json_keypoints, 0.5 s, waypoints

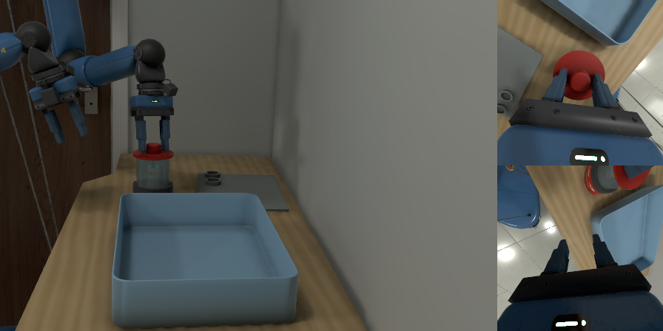R 348 -117 223, 32 12 -94, 90 27 34, 46. L 477 41 178, 14 -17 -98, -67 -74 3, 48. Base. Camera 1175 -1358 561, -30 92 -26, 95 32 5
{"right": {"points": [309.2, -130.9, 336.0, 318.2, -125.5, 212.0, 377.6, -107.7, 234.6]}, "left": {"points": [459.4, 60.9, 294.9, 453.5, 15.3, 178.9, 499.7, 65.8, 176.9]}, "base": [0.0, 0.0, 0.000]}

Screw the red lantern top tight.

{"right": {"points": [309.9, -131.5, 335.7, 318.8, -126.0, 211.7, 378.2, -108.1, 234.3]}, "left": {"points": [476.0, 39.6, 295.3, 464.3, 22.9, 175.2, 489.4, 57.1, 175.4]}, "base": [-0.1, 0.0, 0.000]}
